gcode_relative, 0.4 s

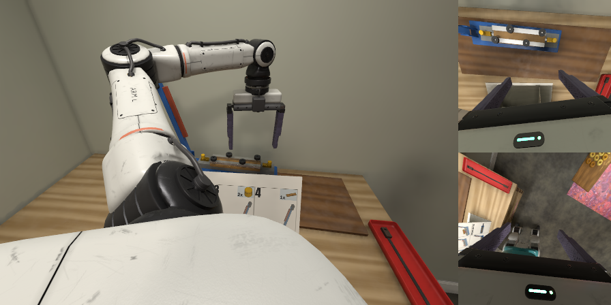R 435 -72 460, 0 0 -100, 0 -100 0, 128. L 261 623 250, 0 0 -100, 99 -12 0, 128. Base. Head 80 32. Camera 86 88 568, 15 83 -53, 98 -18 0

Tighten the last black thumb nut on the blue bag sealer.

M2
